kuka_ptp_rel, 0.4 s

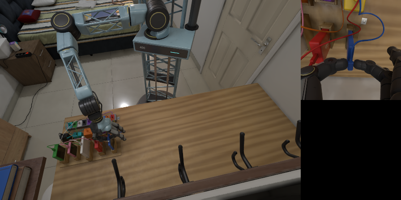R joints 65 88 65 109 83 -50 102, 686 -126 167, 20 18 -96, -54 84 5, 10, tips 0 -18 158, 30 94 177, 0 15 160, -30 93 177. Torso joints 727. Camera 904 253 1016, -54 -21 -81, -31 95 -4

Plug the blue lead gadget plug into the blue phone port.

PTP_REL {A1 0.09, A2 -0.30, A3 0.22, A4 0.19, A5 0.31, A6 -0.12, A7 -0.04}
GRIP(0.0)
SET_thumb({thumb_x 0.0, thumb_y 17.3, thumb_z -10.9})
SET_index({index_x 0.0, index_y 17.8, index_z -10.4})
SET_middle({middle_x 0.0, middle_y -25.5, middle_z -18.2})
SET_ring({ring_x 0.0, ring_y 19.5, ring_z -10.4})
